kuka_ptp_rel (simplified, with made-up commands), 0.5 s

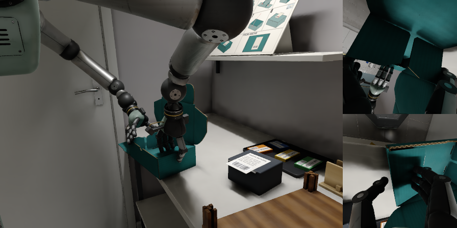R joints 73 29 -103 101 -56 -17 62, 465 -43 857, 7 24 -97, -7 97 24, 53, tips 0 -36 145, 23 37 147, 0 34 147, -23 34 147. L joints 59 57 -106 93 -14 25 -32, 467 150 848, 10 -81 -58, 93 29 -24, 126, tips 0 93 133, 23 -93 135, 0 -91 135, -23 -92 135. Torso joints 833. Base. Camera 113 -671 1186, 47 84 -26, 86 -50 -6

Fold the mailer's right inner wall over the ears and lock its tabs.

R: PTP_REL {A1 0.04, A2 -13.33, A3 -3.98, A4 -9.91, A5 -11.23, A6 -3.85, A7 8.92}
R: GRIP(35.3)
R: SET_thumb({thumb_x 0.0, thumb_y 5.3, thumb_z -1.8})
R: SET_index({index_x 0.0, index_y -2.0, index_z -1.1})
R: SET_middle({middle_x 0.0, middle_y -2.7, middle_z -1.0})
R: SET_ring({ring_x 0.0, ring_y -2.6, ring_z -0.9})
L: PTP_REL {A1 0.02, A2 0.01, A3 0.01, A4 0.07, A5 -0.03, A6 -0.07, A7 0.02}
L: SET_thumb({thumb_x 0.0, thumb_y -2.1, thumb_z 2.0})
L: SET_middle({middle_x 0.0, middle_y 0.3, middle_z 1.3})
